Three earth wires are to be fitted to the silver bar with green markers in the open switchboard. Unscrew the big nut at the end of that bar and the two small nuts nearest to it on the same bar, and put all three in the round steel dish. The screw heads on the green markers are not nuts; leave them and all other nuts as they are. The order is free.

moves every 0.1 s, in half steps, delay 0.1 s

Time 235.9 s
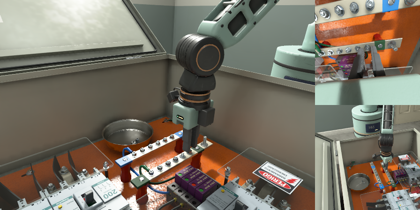C522 R523580361500600500572500570015e590459388

R500510500
hold
hold
hold
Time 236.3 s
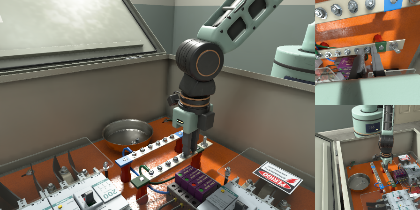C522 R523582361500600500572500570015e589460388

R500498500500500500485
hold
hold
hold
R502498499500498500500
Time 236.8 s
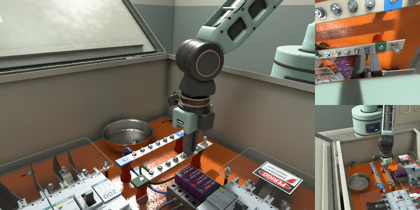C522 R523582361500600500572500570009e589460388

R502498499500484500500
R500498500500464500500
R502498499500428500500
R500498500500394500500
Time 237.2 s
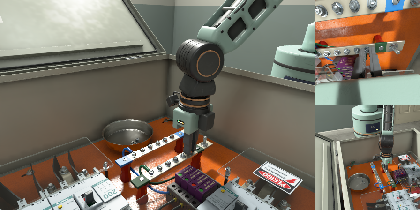C522 R523582361500600501564500576009e588460389

R500498500500368500500
R500498500499356498500
R499498498499352498500
R499498498499352498500
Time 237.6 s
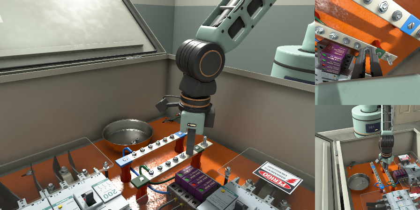C522 R523582361500600501501499600009e584458395

R499498498498350501500
R501498497498350501500
R501498497498350501500
R501498497500352500500
